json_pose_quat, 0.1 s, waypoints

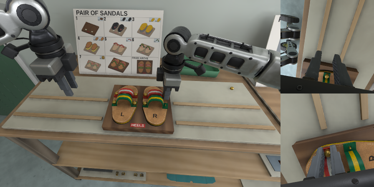R 468 -77 64, 0 0 -100, -100 1 0, 13. L 400 235 146, 0 0 -100, 100 0 0, 24. Base. Head 3 46. Camera 121 4 425, 69 4 -72, 5 -100 0
{"right": {"position": [0.468, -0.077, 0.064], "rotation": [0.001, 0.702, -0.712, -0.002], "gripper": 0.013}, "left": {"position": [0.400, 0.235, 0.146], "rotation": [0.001, 0.708, 0.706, -0.001], "gripper": 0.024}, "base": [0.000, 0.000, 0.000], "head": [0.053, 0.802]}

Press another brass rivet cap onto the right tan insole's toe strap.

{"right": {"position": [0.470, -0.077, 0.068], "rotation": [0.001, 0.701, -0.713, 0.000], "gripper": 0.000}, "left": {"position": [0.401, 0.234, 0.147], "rotation": [0.001, 0.709, 0.705, -0.001]}, "head": [0.051, 0.801]}
